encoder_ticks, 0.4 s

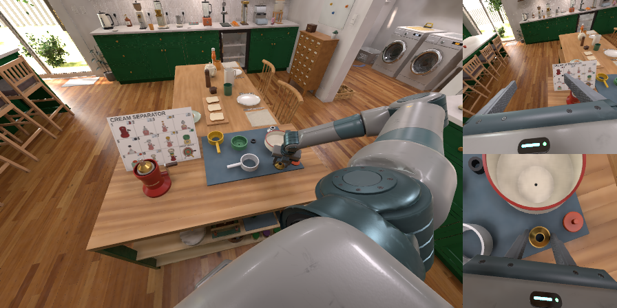R joints 53 87 -94 116 -134 56 100, 395 -592 27, 18 -23 -96, -79 -62 0, 57. L joints 87 69 -38 132 77 -85 -136, 562 321 616, 85 -23 -47, -28 -96 -3, 128. Torso joints 779. Base. Head -36 48. Camera 117 -47 722, 54 -39 -75, -59 -81 0
2646,3040,983,3368,528,2683,3186,57,3035,2828,1617,3554,2921,1085,497,128,779,0,0,2048,1639,2595

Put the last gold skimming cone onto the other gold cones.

2699,3073,1049,3453,603,2786,3125,47,3035,2829,1617,3554,2921,1086,497,128,779,0,0,2048,1640,2594
